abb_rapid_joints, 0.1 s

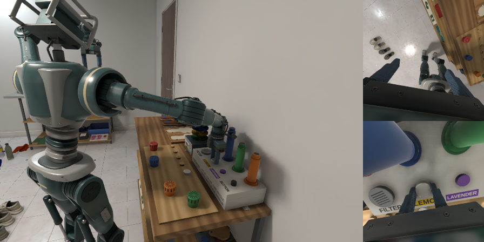R joints 58 79 -78 77 88 -69 45, 400 -558 95, 1 0 -100, -73 -68 0, 36. L joints -24 134 58 105 135 -99 50, 352 222 504, 0 0 -100, 0 -100 0, 110. Torso joints 493. Base. Camera -439 -755 583, 86 40 -32, 44 -90 5
T_ROB_R: MoveAbsJ [57.8,78.7,-78.3,77.1,88.4,-68.9,45.4], vmax, fine, tool0;
T_ROB_R: g_MoveTo 35.6;
T_ROB_L: MoveAbsJ [-24.3,134.5,57.9,105.2,135.3,-98.7,50.3], vmax, fine, tool0;
T_ROB_L: g_MoveTo 110.0;
Set_torso [492.6];
Set_base [0.0,0.0,0.0];

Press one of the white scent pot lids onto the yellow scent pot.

T_ROB_R: MoveAbsJ [56.2,76.7,-79.0,74.2,88.7,-66.7,44.2], vmax, fine, tool0;
T_ROB_R: g_MoveTo 23.6;
T_ROB_L: MoveAbsJ [-24.9,135.5,58.0,104.5,135.5,-98.6,50.2], vmax, fine, tool0;
